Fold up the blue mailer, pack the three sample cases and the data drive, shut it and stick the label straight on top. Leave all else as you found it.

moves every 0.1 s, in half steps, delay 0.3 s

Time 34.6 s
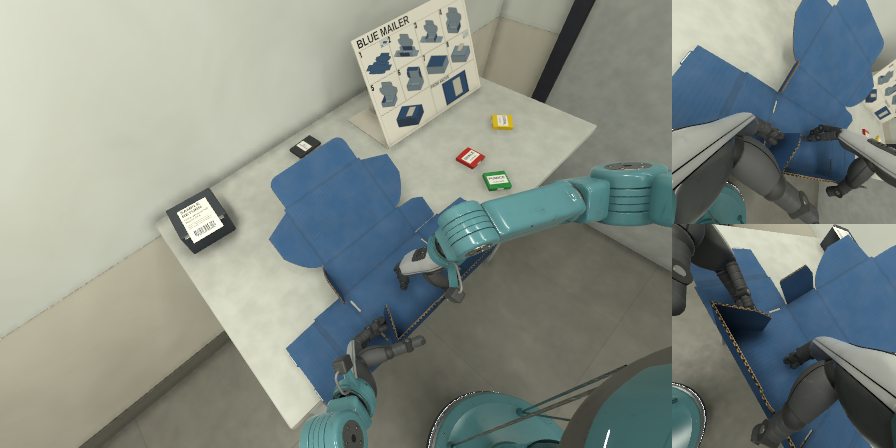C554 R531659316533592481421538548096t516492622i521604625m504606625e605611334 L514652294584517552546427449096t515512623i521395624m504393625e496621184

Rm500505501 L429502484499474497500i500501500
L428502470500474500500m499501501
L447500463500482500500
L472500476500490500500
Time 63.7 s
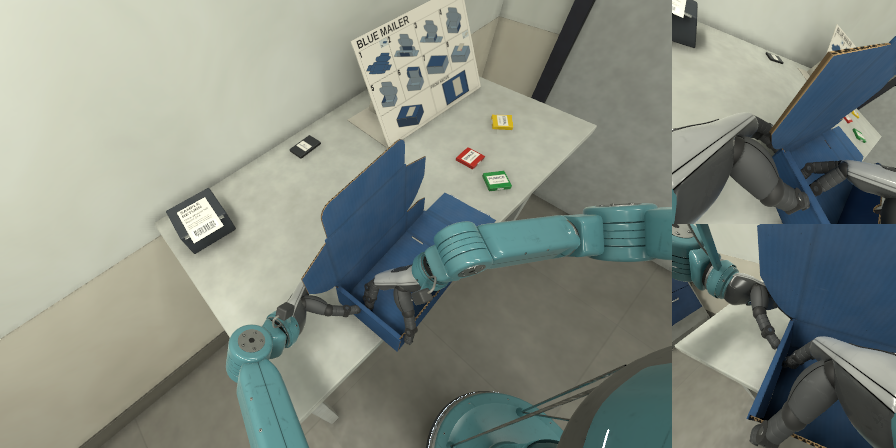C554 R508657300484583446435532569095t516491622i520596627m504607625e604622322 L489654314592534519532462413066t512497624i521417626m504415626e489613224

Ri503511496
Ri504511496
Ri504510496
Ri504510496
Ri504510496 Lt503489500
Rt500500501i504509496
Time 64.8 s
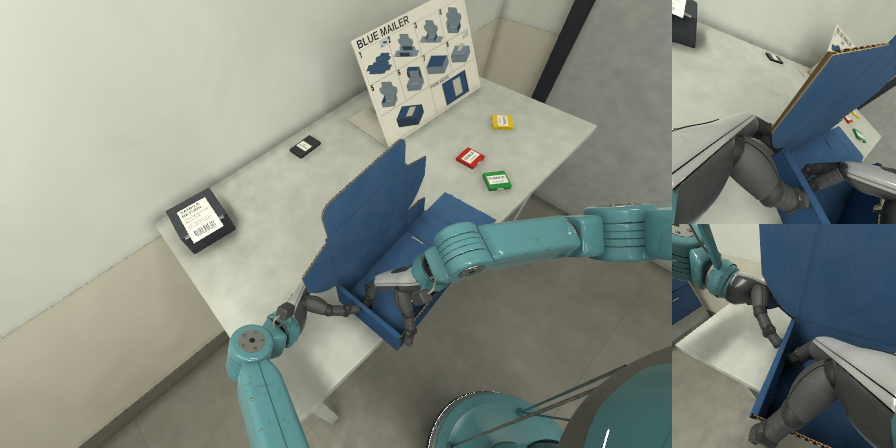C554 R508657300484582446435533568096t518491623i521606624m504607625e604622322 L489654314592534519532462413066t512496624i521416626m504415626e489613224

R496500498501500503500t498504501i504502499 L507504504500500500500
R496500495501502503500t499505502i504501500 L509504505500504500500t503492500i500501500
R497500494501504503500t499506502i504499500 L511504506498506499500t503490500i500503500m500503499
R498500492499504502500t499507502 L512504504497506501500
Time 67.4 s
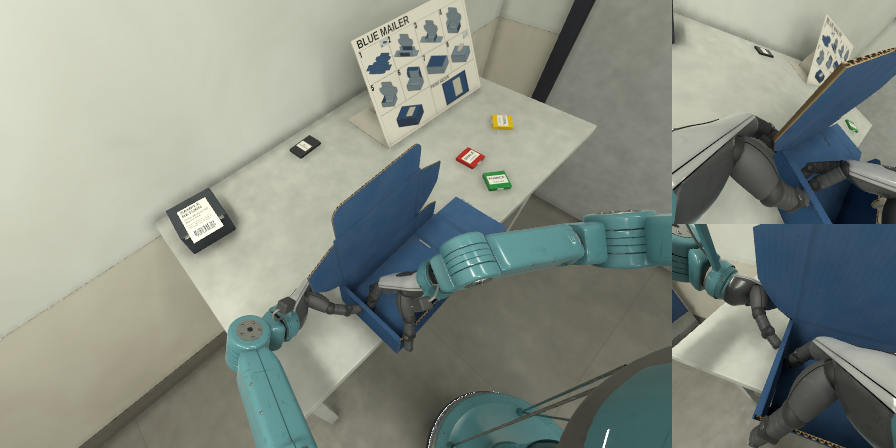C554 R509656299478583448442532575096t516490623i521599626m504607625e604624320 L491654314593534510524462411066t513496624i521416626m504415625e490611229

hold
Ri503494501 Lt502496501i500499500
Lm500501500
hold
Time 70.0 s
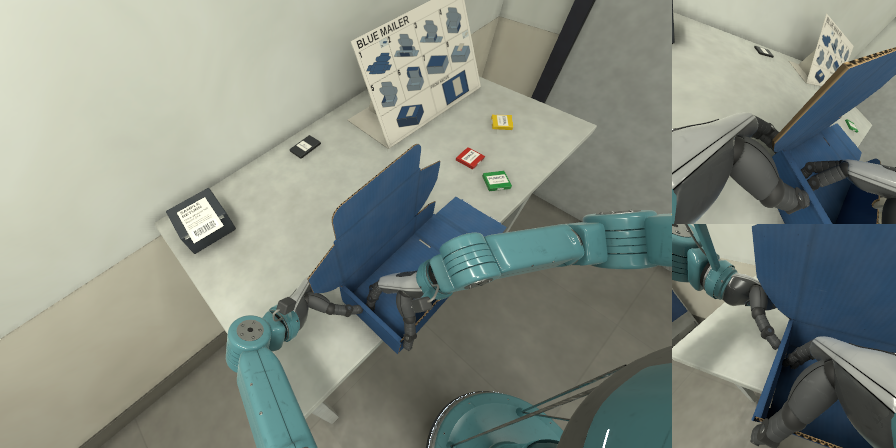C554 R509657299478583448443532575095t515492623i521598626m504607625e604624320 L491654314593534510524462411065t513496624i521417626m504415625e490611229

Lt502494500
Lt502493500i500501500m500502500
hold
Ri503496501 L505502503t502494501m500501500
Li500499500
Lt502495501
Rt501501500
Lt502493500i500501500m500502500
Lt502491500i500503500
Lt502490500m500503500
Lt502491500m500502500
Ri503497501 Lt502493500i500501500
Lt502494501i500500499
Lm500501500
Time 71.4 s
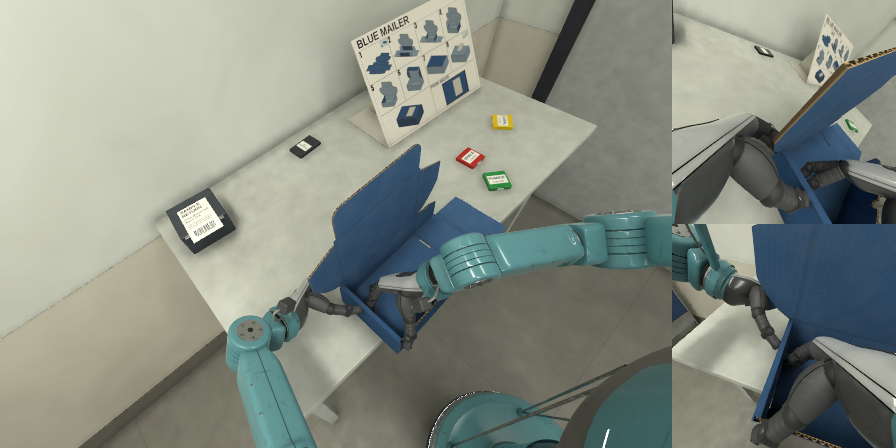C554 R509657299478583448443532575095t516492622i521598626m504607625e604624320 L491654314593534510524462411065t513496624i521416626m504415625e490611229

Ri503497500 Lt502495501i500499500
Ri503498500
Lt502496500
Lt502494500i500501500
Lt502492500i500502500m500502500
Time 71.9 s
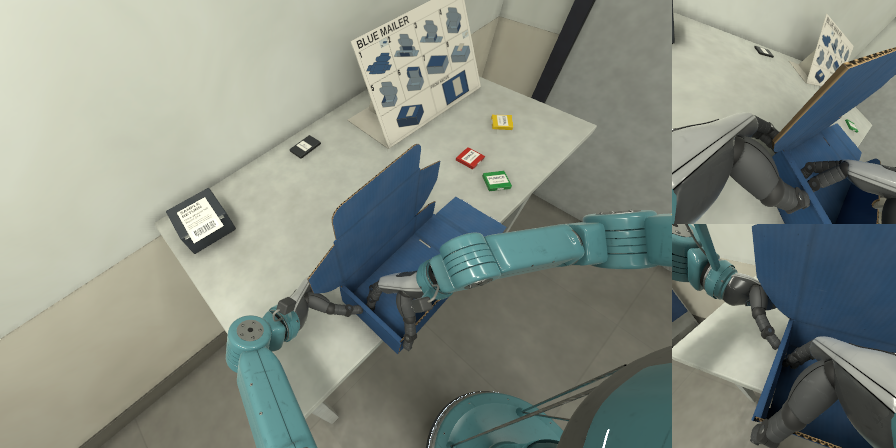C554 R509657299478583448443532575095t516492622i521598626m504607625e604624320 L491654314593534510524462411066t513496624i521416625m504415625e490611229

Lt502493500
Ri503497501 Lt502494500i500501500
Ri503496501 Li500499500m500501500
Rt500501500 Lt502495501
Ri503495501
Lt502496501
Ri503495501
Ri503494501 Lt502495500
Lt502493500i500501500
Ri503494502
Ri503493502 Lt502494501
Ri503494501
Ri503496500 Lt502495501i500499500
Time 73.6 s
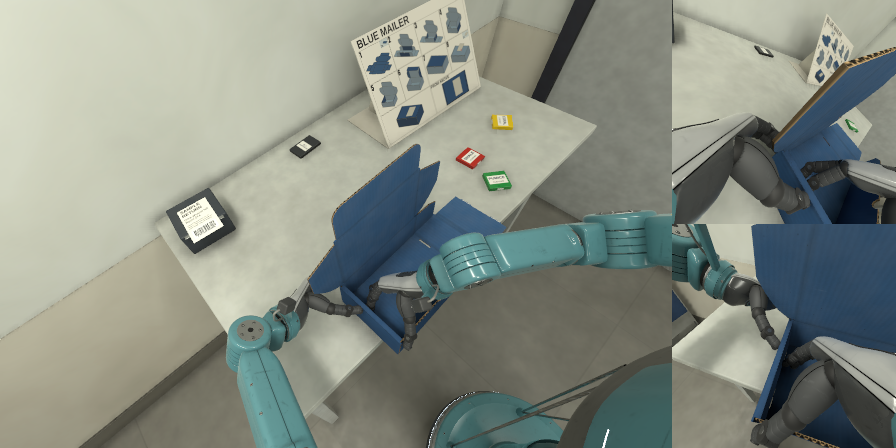C554 R509657299478583448443532575095t516492622i521597626m504607625e604624320 L491654314593534510524462411066t513497624i521416625m504415625e490611229

Ri503495501
hold
Lt502494501m500501500
Li500499500
Ri503494501 Lt502495500
Lt502495500
Rt499501500
hold
Ri503493502
Rt500501500 Lt502495501
hold
Lt502496501
hold
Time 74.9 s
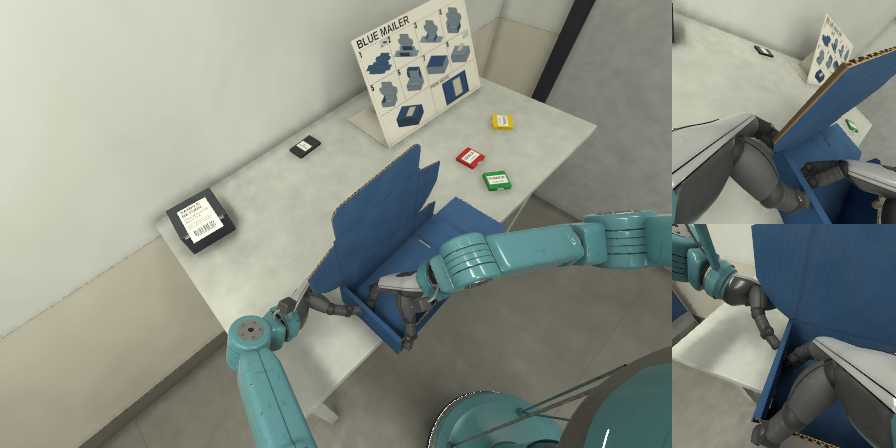C554 R509657299478583448443532575095t515492622i521597626m504607625e604624320 L491654314593534510524462411067t513497624i521415625m504415625e490611229

Ri503495501 Lt502494500
Ri503496501 Lt503492500i500502500
Ri503497500 Lt503490500m500502500
Rt501501500i503498500 Lt503491501
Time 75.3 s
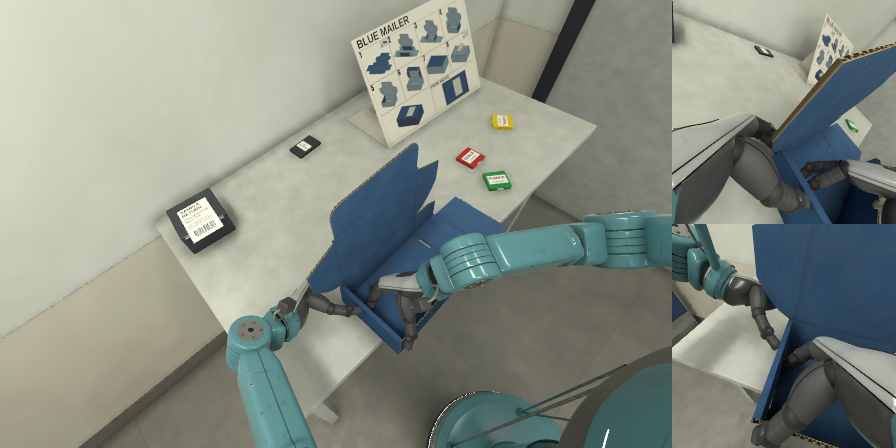C554 R509657299478583448443532576095t515491622i521596627m504607625e604624320 L491654314593534510524462411067t513498624i521415625m504415625e490611229

Lt502493501i500501500m500501500
Ri503497501 Lt502494501i500500501
Ri503496501
Lt502495500
Ri503498501 Lt503491500i500502499m500502500
Rt501501501 Lt503489500i500503499
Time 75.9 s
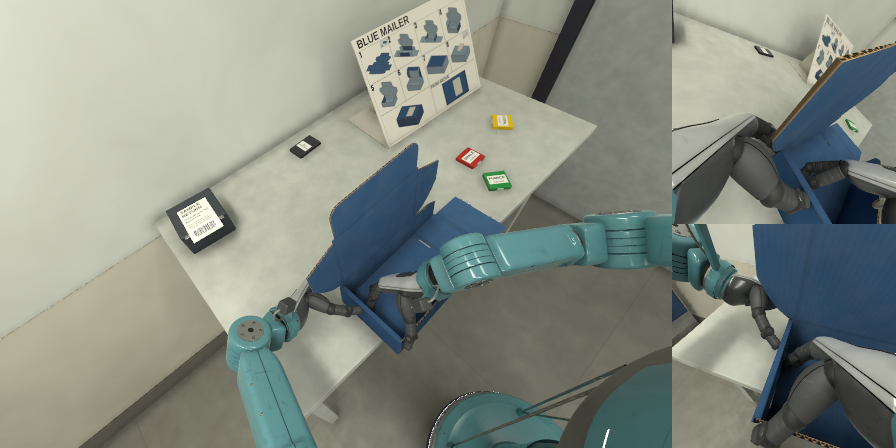C554 R509657298478583448443532575095t516492622i521597626m504607625e604624320 L491654314593534510524462411067t513497624i521416626m504415625e490611229

Ri503498500
Ri504499500 Lm500503500
Rt501501500i504500500 Lt502491501i500501500m500502500
Lt502493501
Li500500501m500501500
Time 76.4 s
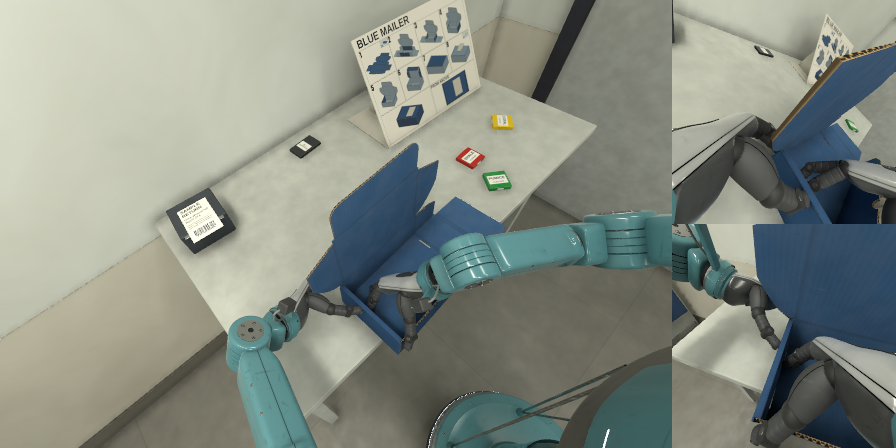C554 R509657298478583448443532575096t516491622i521597627m504607625e604624320 L491654314593534510524462411066t513497624i521416625m504415625e490611229

Lt502494500
Ri503500500 Lt502495500
Lt503493500i500501499m500502500
Ri503501500 Lt503490501i500502499
Lt503491501
Lt503492501i500501500
Rt501501500i504501499 Lt502493500
Ri504502499 Lt502494500i500500501m500501500
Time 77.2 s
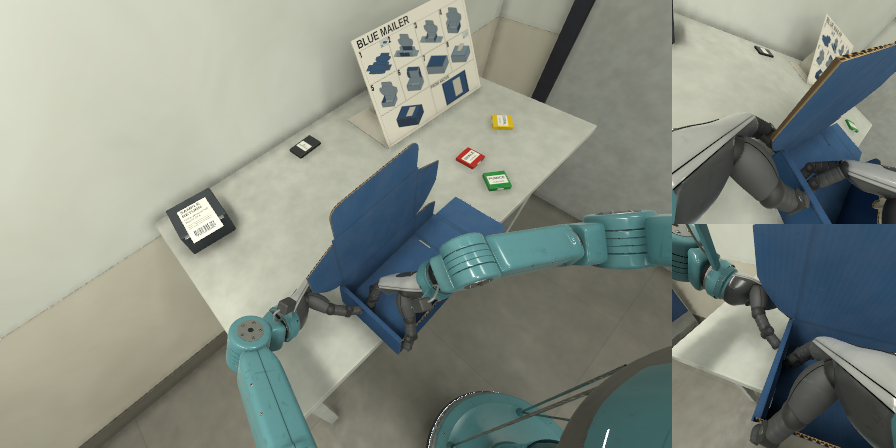C554 R509657298478583448443532575096t517492622i521598626m504607625e604624320 L491654314593534510524462411066t513497624i521416625m504415625e490611229

hold
Ri503499501 Lt502495501
Ri503498501
Lt503493501i500501499m500502500
Ri503500500 Lt503490500i500503499m500503500
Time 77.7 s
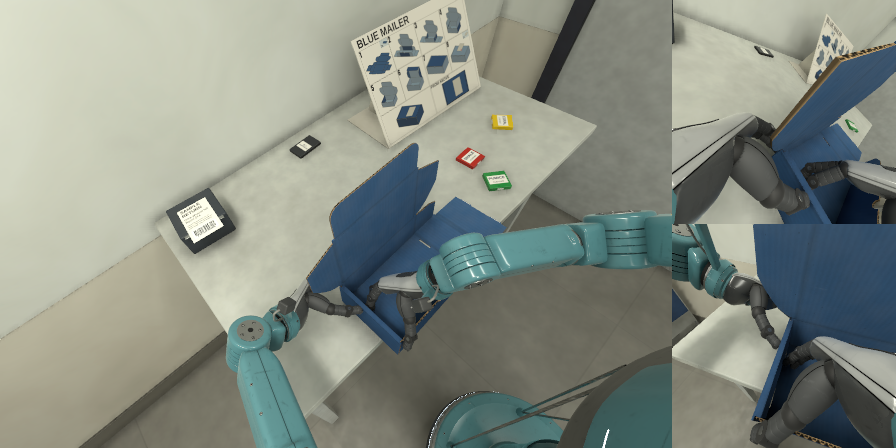C554 R509657298479583448443532575095t517492622i521599626m504607625e604624320 L491654314593534510524462411067t513497624i521415626m504415625e490611229

Lt503489500
R497500494497496501500
R497498496491496495500 L503504506t502496502i500497501m500497501
R498498499487496491500i503500500 L502504508t502508501i500487501m500488501
R500510500489496492500 L501506510t502515499i500479499m500481500
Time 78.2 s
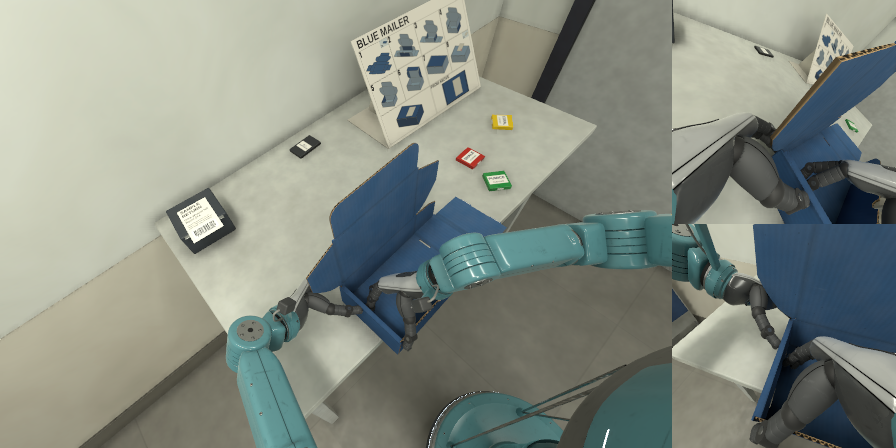C554 R509657298479583448443532575095t517492622i521598626m504607625e604624320 L491654314593534510524462411066t513496624i521416625m504415625e490611229

R500522500492498493500 L500506509t503514498m500482499
R500520500 L488502509500498500500t503511497i500491498
Rt499501501i501498501 L477500506500496500500t503507498
Ri500498500 L476500494504486502500t501502500m500499500
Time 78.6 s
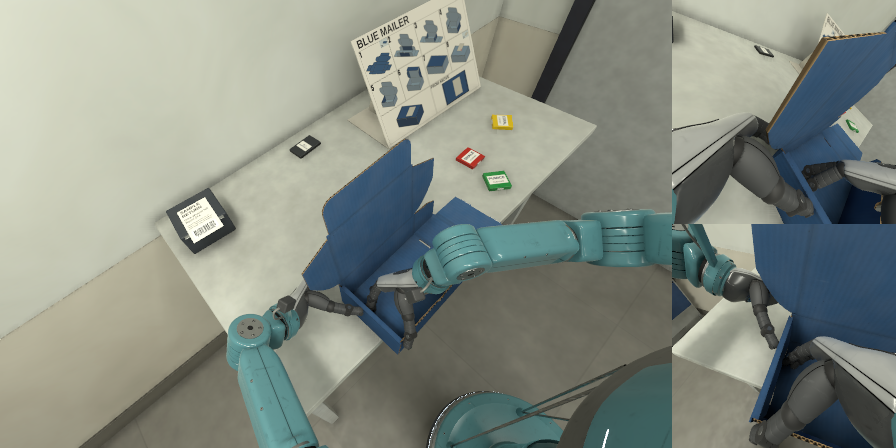C554 R509658299483580442444540572096t518491622i522600626m504607625e603623320 L491654315593534510524462411092t513507624i521399626m504401626e490610231

Rt498502501i499498500 L481498476504478505500t500499501
Rm498502500 L486496463506472506500t499497501e480532385
L485494460509468505500
Rt497503500i499499500m498502500 L492494455508466507500
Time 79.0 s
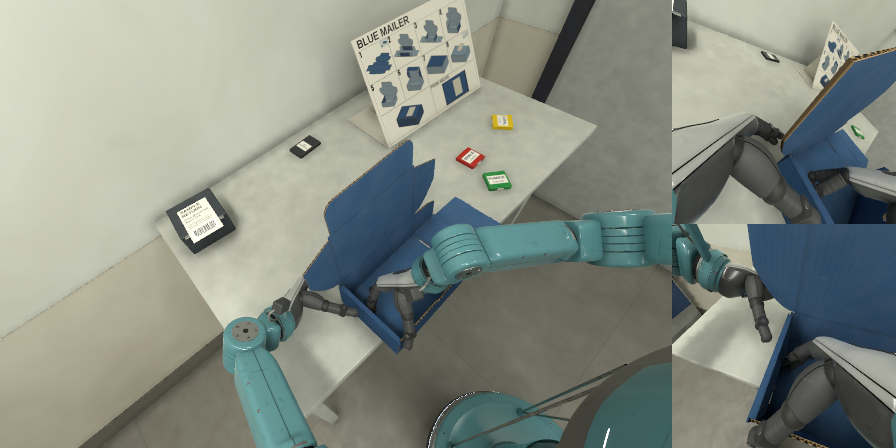C554 R509658299483580442444541572096t518488622i523598626m505605625e603623320 L488655315592535517530464412096t516515622i521394624m504394625e490610231

L512494445509470514500
Ri499498500 L534494437506478522500
R501512498i499498501 L553492435501488528500
Rm499502501 L559484445495498529500
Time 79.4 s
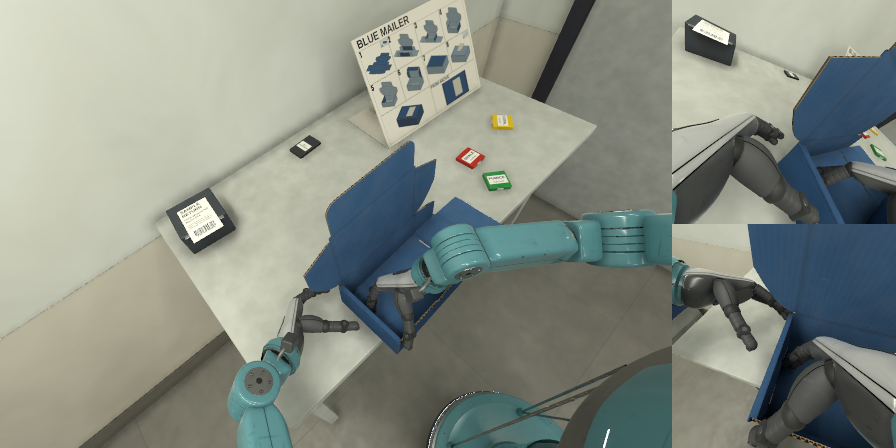C554 R509658299483580442444541572096t517490622i522597626m504606625e603623320 L485653306583539540553471420096t515512623i521394624m504394625e487615206

Ri500498501 L548472467487506529500
L532464483480512528500
Ri500499500 L524464490478514529500
Rt498502500i500500499m499503500 L522470494479512527500
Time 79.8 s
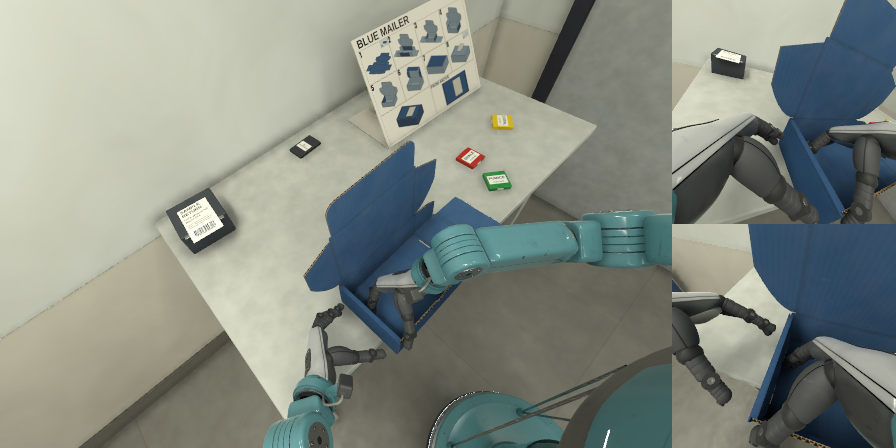C554 R509658299483580442444540572095t517490622i520596627m504606625e603623320 L495651293570556545563482424096t515512623i521394624m504394625e485610183

Ri500501499 L520480502484508521500
R501510498i500502500 L521492511491504513500
R499506497t498502501 L520498518495502509500
R497500496i501500500 L518500517496500507500
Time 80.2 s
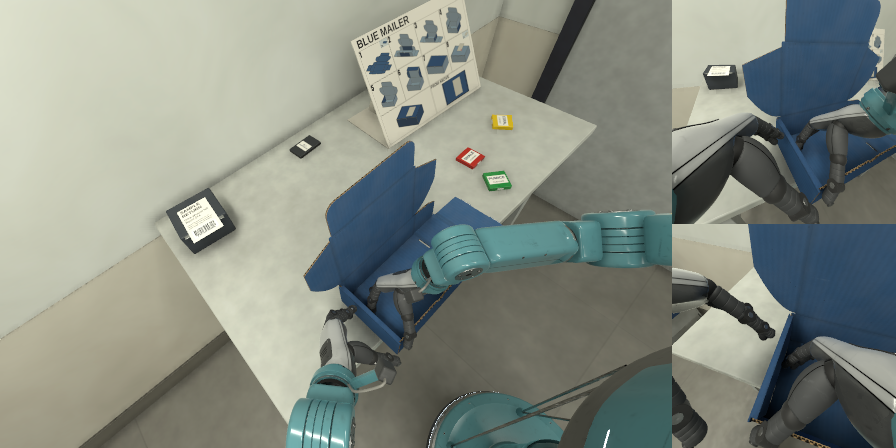C554 R509658299483580442444540572095t517490622i520595626m504606625e603623320 L501645291559575530560484422096t515512623i521394624m504394625e482604184

R497494494m499503500 L510500510
R495490493i501500500e493492505 L506500506
R491488491i501497501m500501500 L504500505
R491488491m501498500 L507502504501502498500
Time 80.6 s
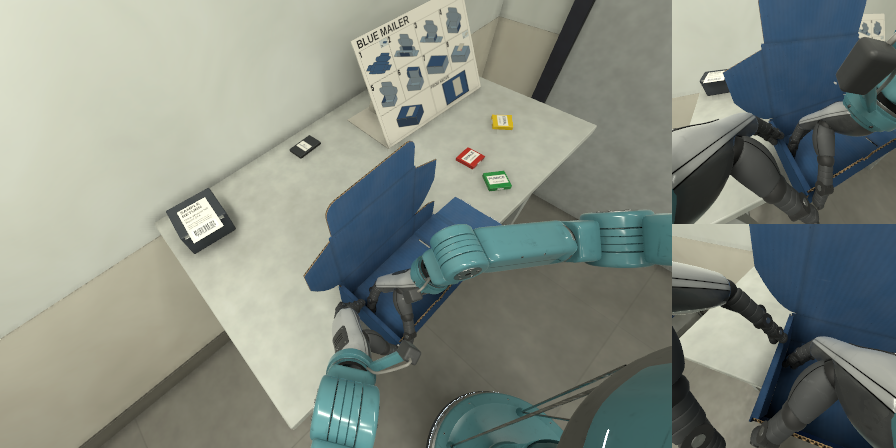C554 R509657298484580442444541572096t515491622i520597626m503607626e602623320 L504644293554580526561485422096t515512623i521394624m504393625e482606189

Rt500497501i503497501 L507502504
Rt501496501 L507506504
Rt501497500 L505518503m503501501
Ri504496501 L506530501
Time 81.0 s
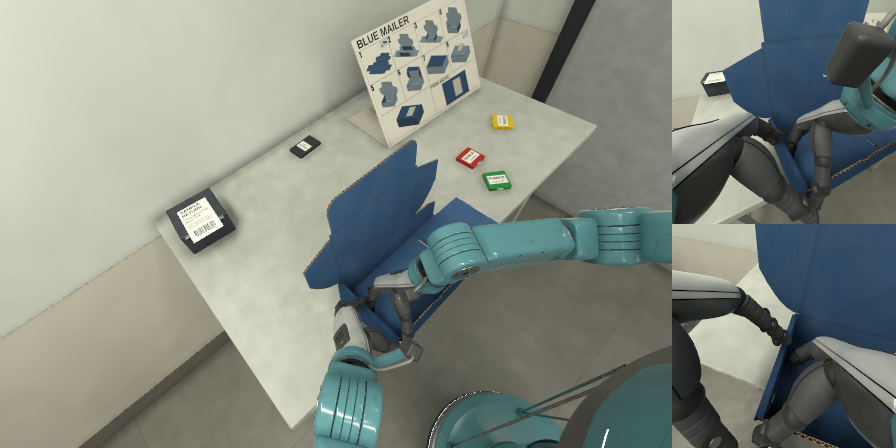C554 R508656298485580442445542572096t514492623i518598626m504608625e601621320 L504644294553580526561485422096t515512623i521394624m502393625e482607190

Rt500499500i505496501 L509534500m504501501
L509538500i498500500
L508536502m504501501
R498504499i506494502 L508532502
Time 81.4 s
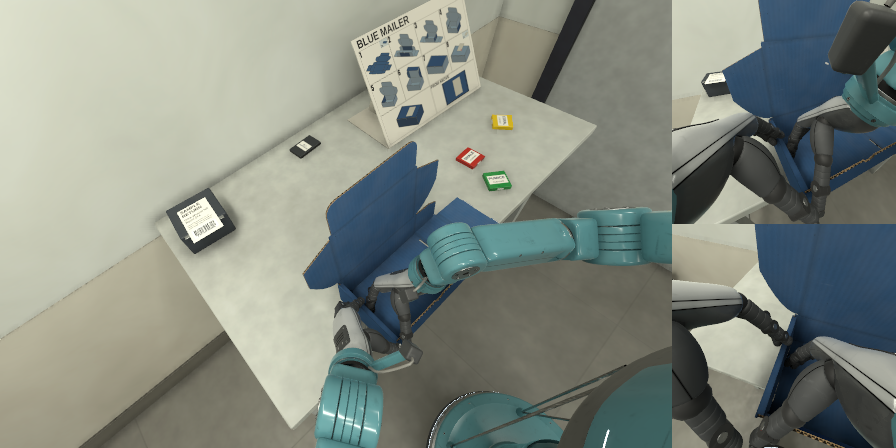C554 R508656298485580442445542572096t515488623i518600626m504607625e600621320 L504646294552580528562487422096t515512623i523394624m503394625e483607189

R508520507 L506524497i493501500
R515530510i505495501 L506512494i491501500m506500501
R511524508 L503492495i490502500
Rt498503501i501499500 L500472496494504490500i489503501
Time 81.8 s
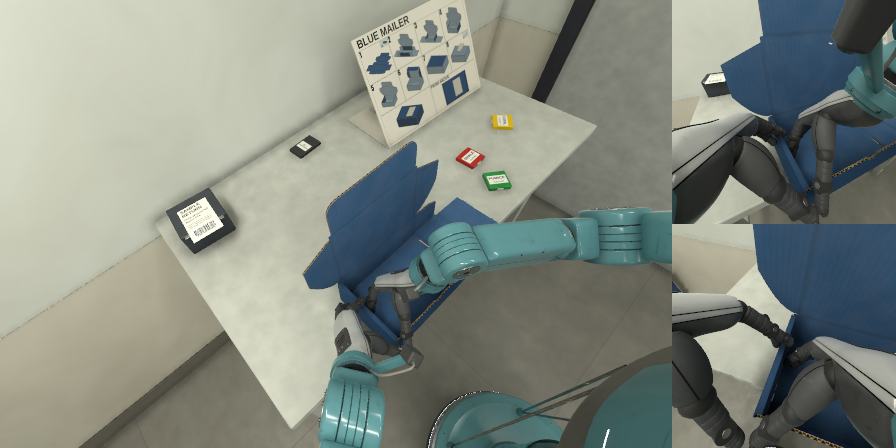C554 R508656298484580442445542572096t515488623i521598626m504607625e601621320 L504648294551580530562489422096t515512623i527393624m502394625e483609189

R505516503i498509498 L496456495504502480500i491504501m507504501
Rt496506502m497503500 L497458501511502472500i495503501
Rt495507502i497510497m496503500 L504480509513502471500i501500500m502502500
Rt495508502 L507508513511500476500i502499500m499500499
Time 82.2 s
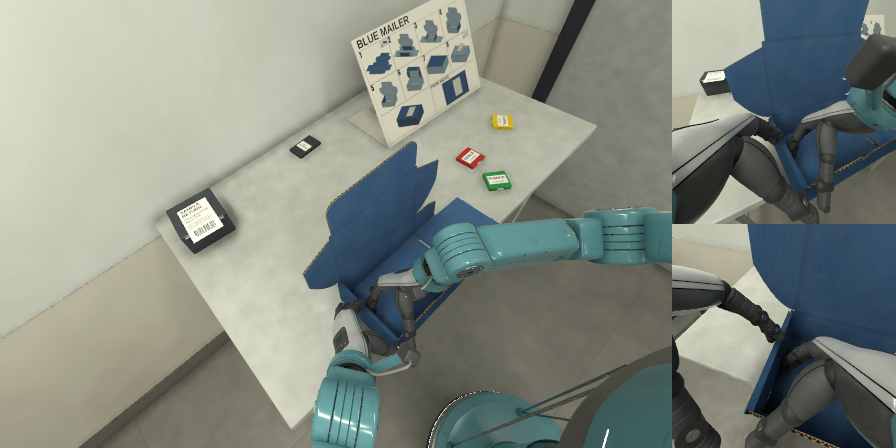C554 R510658299483579442443541572096t518483622i524594627m507604625e604623321 L504644293555579527560485422096t515512623i519394624m504392626e482607188

Rt494508502i499503499m495503500 L504534509i502499500m498499499
Rt494508502 L501550503i502498499
Rm495504500 L500558500m498499500
L501566498m495496500
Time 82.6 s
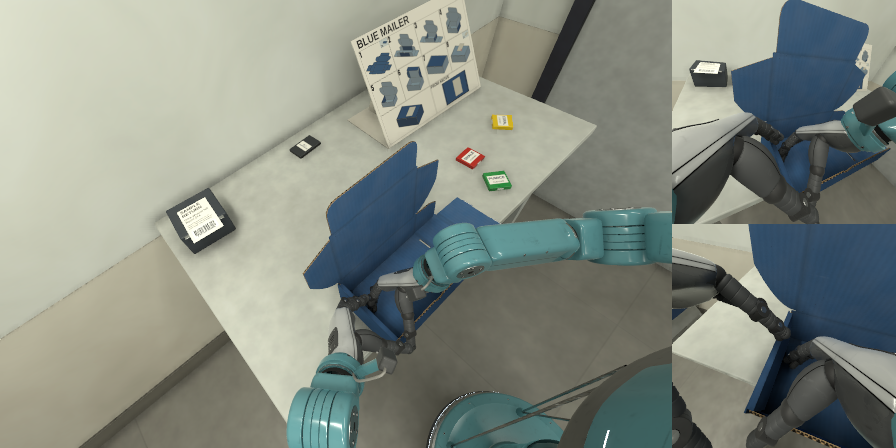C554 R510658299483580442443540572096t517486622i521605624m506605625e604623321 L505641295569565533557480420096t515512623i520396625m507395626e482606186

L504558497m491493501
Rm495502500 Lm488494501
Li498497499m485494501
L496534491m483494501
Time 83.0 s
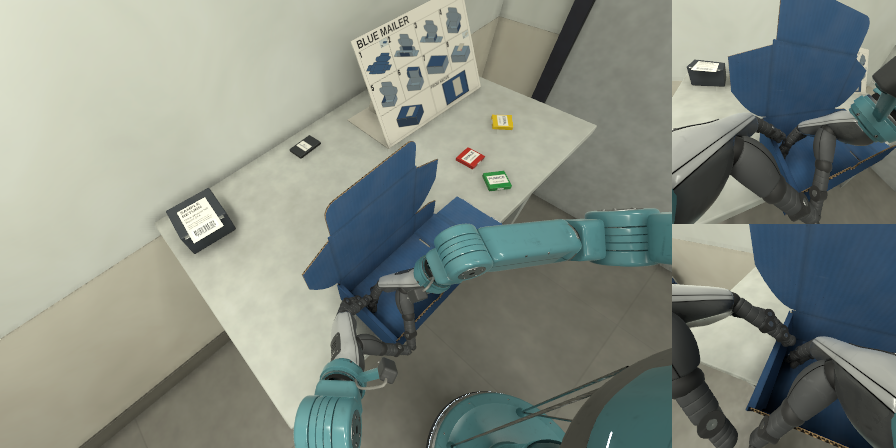C554 R510658299483579442443540572096t515488623i521606624m505607625e604623321 L506647296568564536556486419096t515512623i524397625m514397624e484609186

Rm494501500 Lm482495500
Lm481497500
Lm480498500
Lm479499500
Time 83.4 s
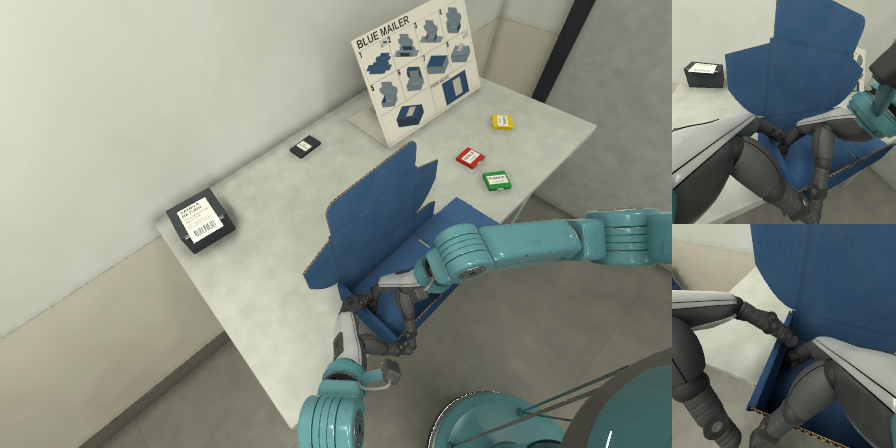C554 R510658299483579442443540571096t515488623i521606624m505607625e604623321 L506648296567564537556488418096t515512623i524395624m514393625e485610186

Lm479499499
Lm478500499
Lm477500499
Rt497504500 Lm477500499
Lm476501499
Lm475501499
Rt499503500 Lm474502499
Li498500500
hold
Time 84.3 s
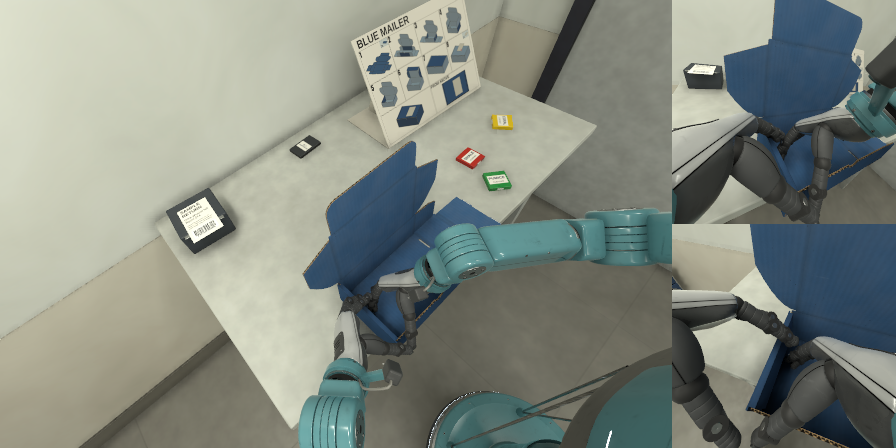C554 R510658299483580442442540572096t513490623i521606624m504606625e604623321 L506647296567565537556489418096t515512623i523394624m512393625e485610186

Rt499502500
Rt500501500
hold
Lm474502499
Rt500501500
hold
hold
Rt501501500m495503500
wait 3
Rm495504500
Rt500500501
hold
Lm475502498
hold
Rm495504500
Lm475502499
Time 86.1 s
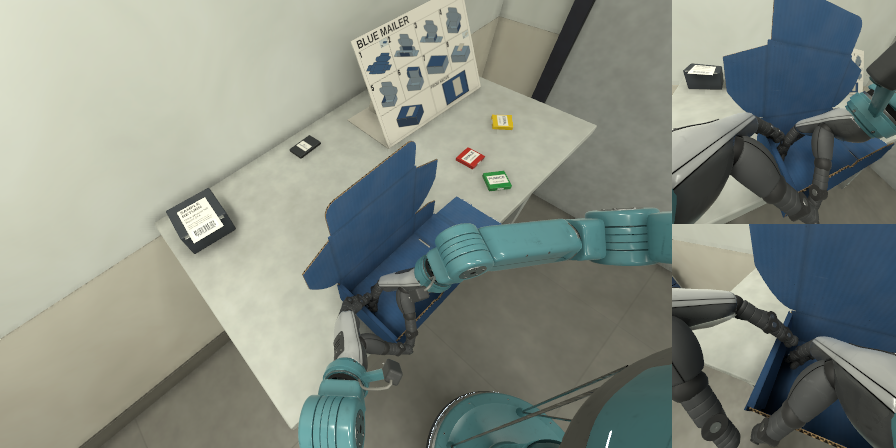C554 R510658299483580442442539571096t516492623i521606624m504606625e604623321 L506647296567565537556489418096t515512623i522395624m511394625e485610186

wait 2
Lm475502500
Rm495505500
hold
Rt500501500
Lm475502499
hold
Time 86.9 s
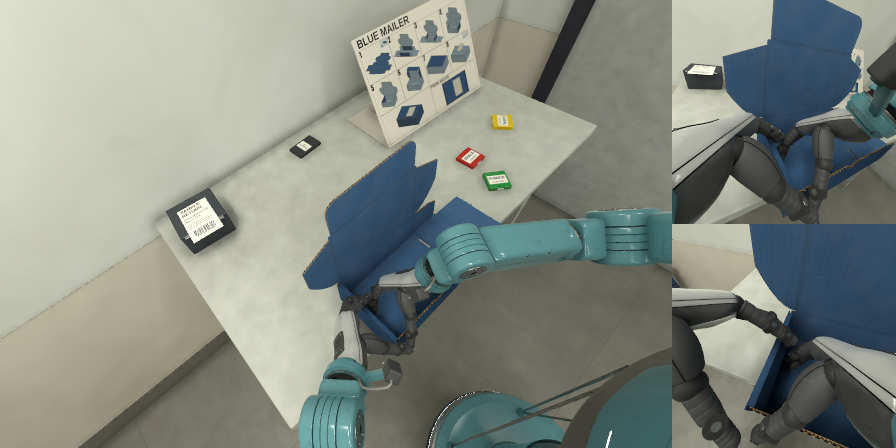C554 R510658299483580442442539571096t516492623i521606624m504606626e604623321 L506647296567565537556489418096t515512623i522395624m510394625e485610186

Rm494505499
hold
hold
hold
hold
Rm494505499
hold
Rt499501500m494506498
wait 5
Rm494505500
hold
hold
Rt501500500
hold
Rm494506499
hold
Rt500499500 Lm475501499
Rt499496500
Rt499496500
hold
hold
hold
hold
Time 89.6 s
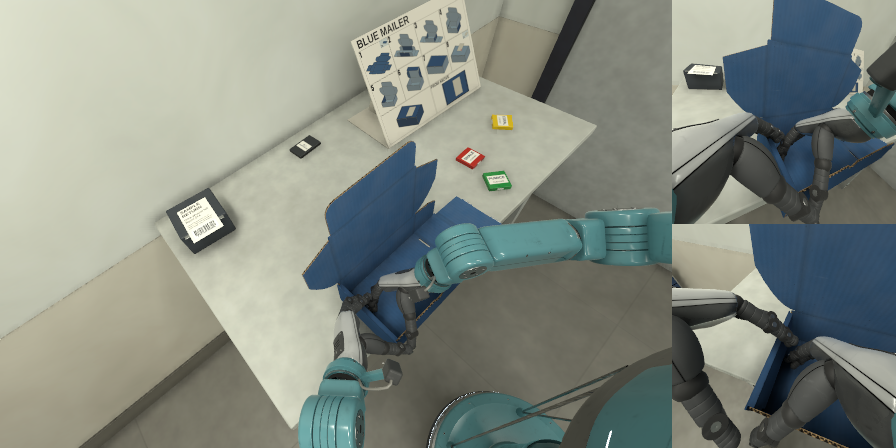C554 R510658299483580442442539571096t515487623i521606624m504606625e604623321 L506647296567565537556489418096t515512623i522395624m510394625e485610186

hold
hold
hold
Rm494506500 Lm475502498
hold
Rt500501500
hold
Rt500501500
Lm475501500
hold
Rm494507498
Rt500499500 Lm475502499
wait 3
Rt500501500
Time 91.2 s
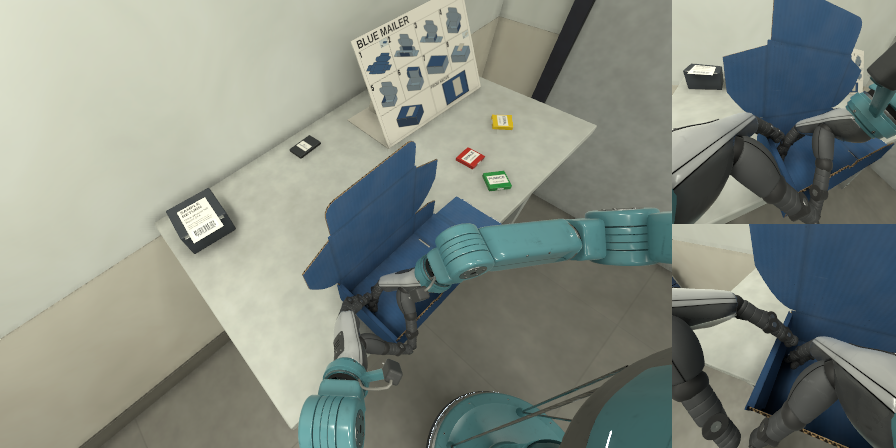C554 R510658299483580442442539571096t515488623i521606624m504606625e604623321 L506647296567565537556489418096t515512623i522395624m510394625e485610186

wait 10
L491506491e489486503
R503514506 L490474490
R516494509499500493500 L481454481482496499500
R532472513503498490500 L472444467482496508500m488504499
R533462515518492483500m494507499 L465448451484496517500m495502499
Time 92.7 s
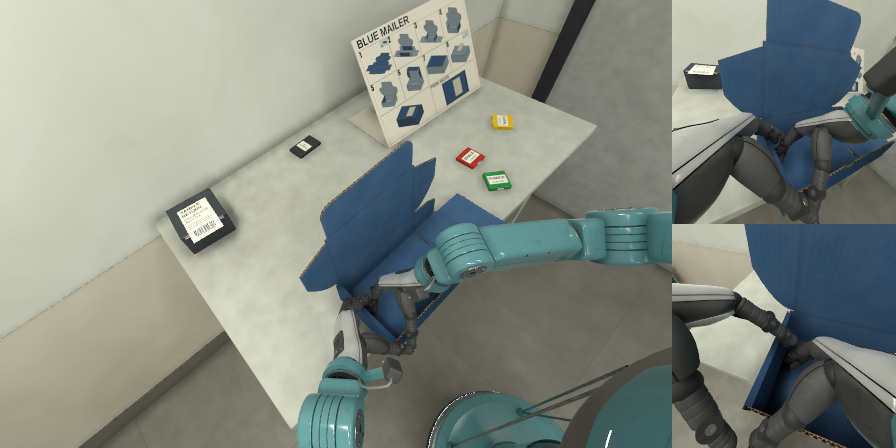C554 R510658299482580442442539571096t516488623i521606624m504605625e604623321 L507645296567565535556487418096t515512623i521395624m501393625e484609186

R524462515533482477500m500500501 L465460447488496518500m506499500
R518466517543478475500m504495501 L476480464491498513500m512498500
R519466519545478476500m505494501 Lm513498501
R527462526541480479500e472446526 L500502500m509499500
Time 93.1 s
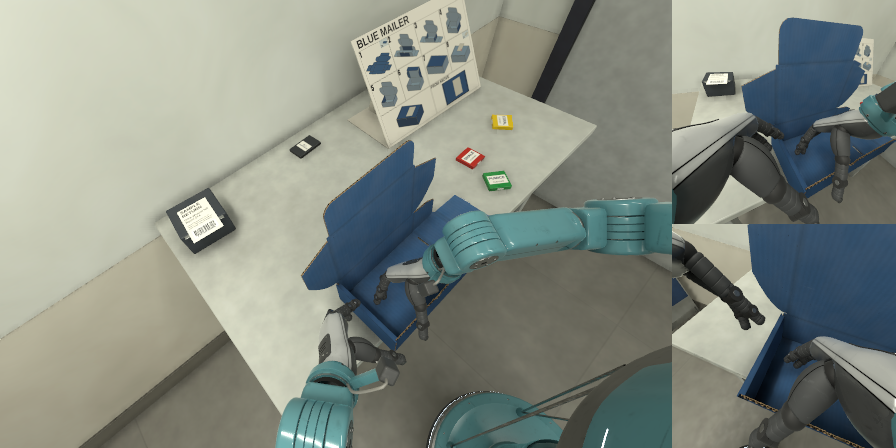C554 R515651302492586450442537572096t516488623i521606624m499613624e604621324 L500634288561574530558484420096t515512623i521395624m489396625e480600182

R534458534534484487500m502498500e491438545 L506500506497502501500m505500500
R544452549526492498500e522436564 L533482531483512511500
R556452560513500509500e554454568 L560466562470522522500
R570466568485516519500 L577474580463528530500
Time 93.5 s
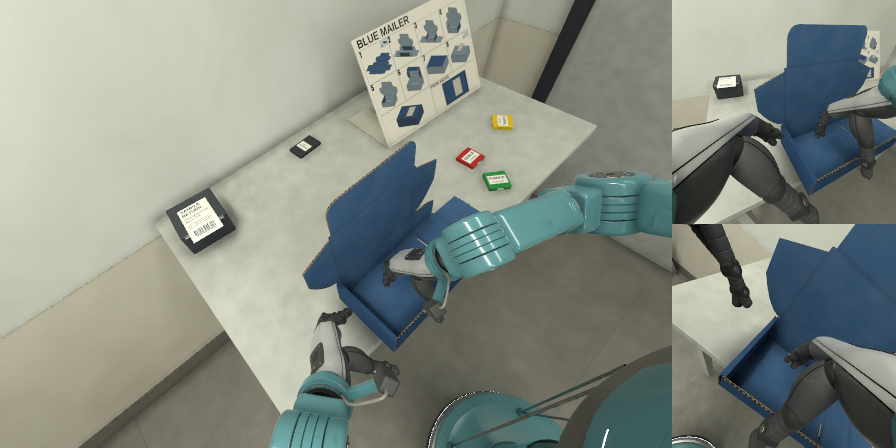C554 R521644308512597479435524573096t515488623i521606624m504607625e597610329 L498633285558577527559484421096t515512623i521395624m502394625e479596179

R579486568457532525500 L584498584461528531500
R578496570444538529500 L583520581461528531500
R576500573443540530500 L577540576461528531500
R572504577445540530500 L562562561463528530500e559484634
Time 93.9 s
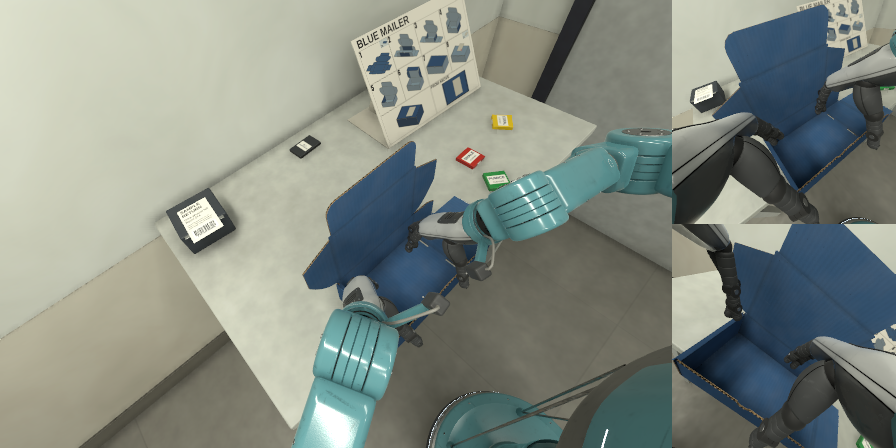C554 R534635321501598478438518577096t515488623i521606624m504606625e609602342 L511629297546589501549475417096t515512623i521395624m504394625e477600204

R565510581445540530500e638508481 L545572543468524526500e558490599
R559514584445540530500 L523548521483514516500
R552522585445538530500 L508518507
R538532586445538530500
